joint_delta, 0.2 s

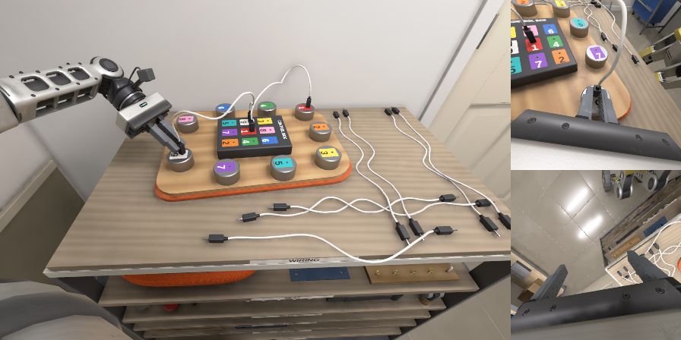R joints -6 115 28 105 -60 101 -154, 342 -382 292, 0 0 -100, 0 100 0, 110. L joints 69 73 -76 68 138 -91 78, 424 390 94, -2 -78 -62, -100 3 0, 12. Torso joints 347. Base. Head 26 43. Camera 113 35 425, 65 32 -69, 44 -90 0

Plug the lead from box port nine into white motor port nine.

R496504501497502498499500 L491497495504489515496488 B500500500
